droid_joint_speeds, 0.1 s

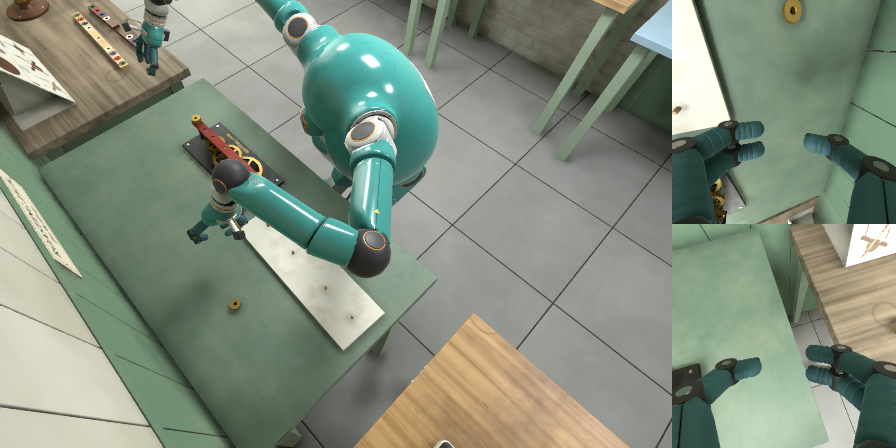R joints 92 104 -52 109 -87 67 -62, 561 -392 159, 52 6 -85, 11 -99 0, 42, tips 0 -31 129, 12 29 131, -12 29 130. L joints 95 91 -46 120 -87 83 68, 510 267 138, 37 -12 -92, 91 24 33, 37, tips 0 28 130, 12 -27 130, -12 -27 131. Torso joints 379. Base. Camera 412 799 956, -19 -47 -86, -92 39 0

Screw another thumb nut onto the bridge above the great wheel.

[0.00, 0.00, 0.00, 0.00, 0.00, 0.00, 0.00, 0.66, 0.000, 0.000, 0.000, 0.000, 0.000, 0.000, 0.000, 0.000, 0.000, 0.00, 0.02, -0.08, -0.61, 0.25, 0.42, 0.54, 0.70, 0.000, 0.000, 0.000, 0.000, 0.000, 0.000, 0.000, 0.000, 0.000, 0.000, 0.000, 0.000, 0.00]
